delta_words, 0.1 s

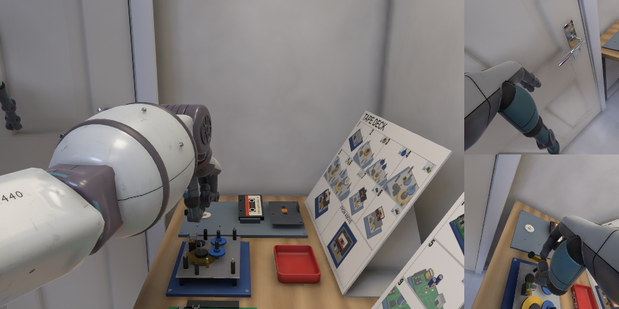R -66 331 726, 2 100 7, 29 -7 96, 0, tips 24 44 133, 28 71 135, 9 56 79. L -549 161 826, 0 100 0, -31 0 -95, 119, tips 21 13 152, 30 -130 154, 6 -130 154. Camera 1215, 0 26 96, 100 1 0

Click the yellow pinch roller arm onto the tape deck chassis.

R left 5 down 1 near 17 cw 16t500505498i501494498m500500500 L right 0 tipaway 0
